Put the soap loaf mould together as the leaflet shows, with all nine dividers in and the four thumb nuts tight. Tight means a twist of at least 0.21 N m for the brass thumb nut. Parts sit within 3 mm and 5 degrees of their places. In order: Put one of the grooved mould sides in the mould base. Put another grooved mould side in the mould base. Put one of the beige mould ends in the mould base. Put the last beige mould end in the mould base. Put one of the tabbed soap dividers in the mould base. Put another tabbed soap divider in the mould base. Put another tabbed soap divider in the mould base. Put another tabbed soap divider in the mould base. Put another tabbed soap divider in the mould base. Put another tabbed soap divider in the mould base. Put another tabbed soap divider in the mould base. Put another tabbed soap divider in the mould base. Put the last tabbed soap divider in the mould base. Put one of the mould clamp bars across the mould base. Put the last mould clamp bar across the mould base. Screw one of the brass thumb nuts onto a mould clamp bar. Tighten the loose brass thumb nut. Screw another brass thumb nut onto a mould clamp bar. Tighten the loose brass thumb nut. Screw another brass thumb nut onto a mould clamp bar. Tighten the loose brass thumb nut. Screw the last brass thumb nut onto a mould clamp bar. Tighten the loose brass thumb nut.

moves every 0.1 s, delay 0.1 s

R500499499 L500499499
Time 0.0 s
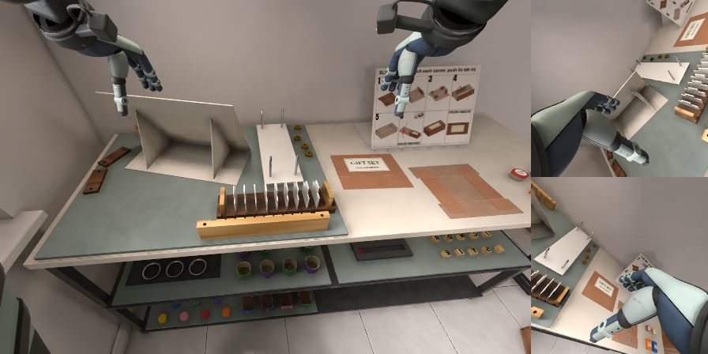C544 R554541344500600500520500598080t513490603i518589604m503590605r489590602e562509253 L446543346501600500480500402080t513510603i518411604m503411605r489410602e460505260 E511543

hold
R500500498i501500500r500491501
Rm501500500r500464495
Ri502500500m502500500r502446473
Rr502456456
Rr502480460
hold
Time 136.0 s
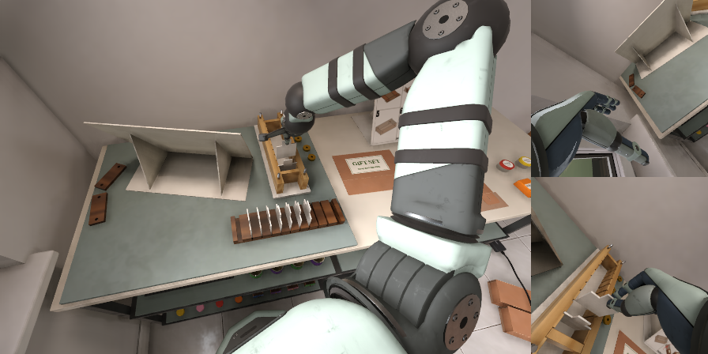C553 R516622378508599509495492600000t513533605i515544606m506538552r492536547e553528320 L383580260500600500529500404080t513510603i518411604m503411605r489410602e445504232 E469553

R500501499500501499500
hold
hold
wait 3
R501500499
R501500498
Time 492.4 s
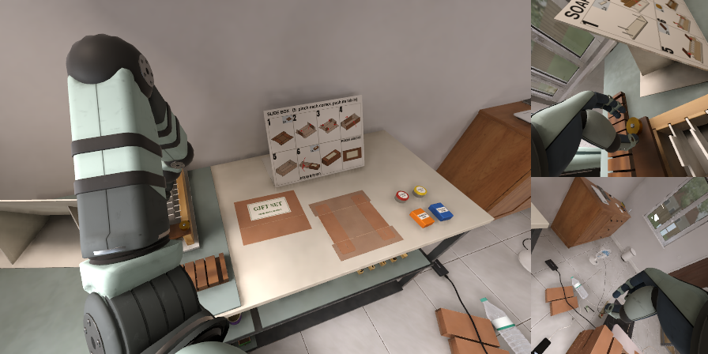C545 R684615276510599503593489536006t513526605i513552606m505537562r492534555e602544226 L420631336500600500575500566039t513487604i520435605m505434606r492466555e451525320 E542545

L500459498e515475477
L500461499e522479479
L500469500e522485484
L500478500e517491489
L499489500500500499500e510495495
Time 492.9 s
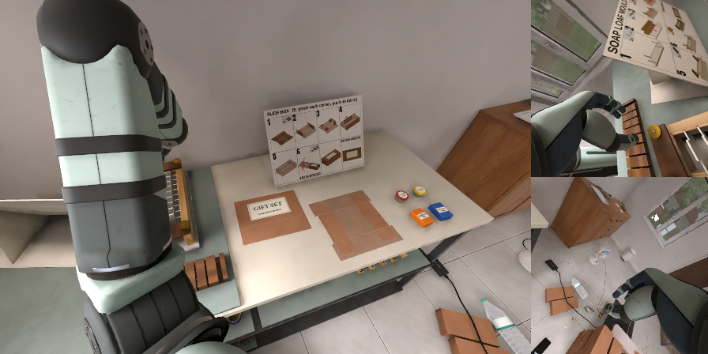C545 R684616276510599503593489535006t513526605i513552606m505537562r492534555e601544227 L420615336500600500575500566039t513487604i520435605m505434606r492466555e459515311 E542545

L499497499
hold
L499500499
hold
hold
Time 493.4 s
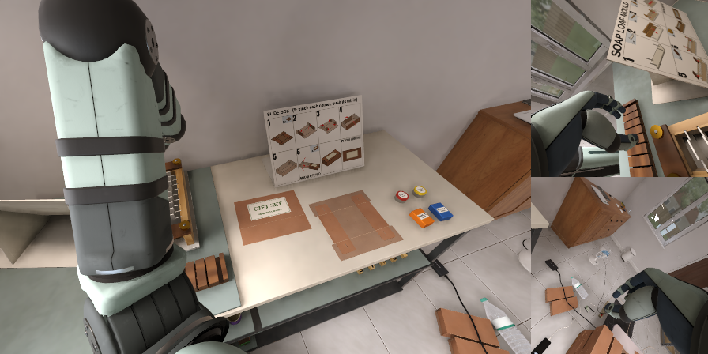C545 R684616276510599503593489536006t513526605i513552606m505537562r492534555e602544226 L420614335501600500575500566039t513487604i520435605m505434606r492466555e460515310 E542545

hold
hold
hold
hold
hold
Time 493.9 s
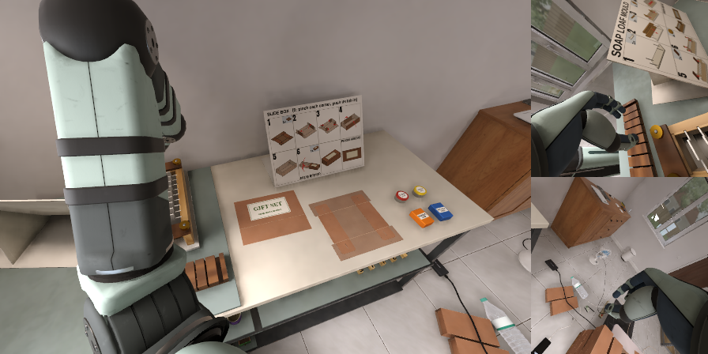C545 R684616276510599503593489536006t513526605i513552606m505537562r492534555e602544226 L420614335501600500575500566039t513487604i520435605m505434606r492466555e460515310 E542545

done
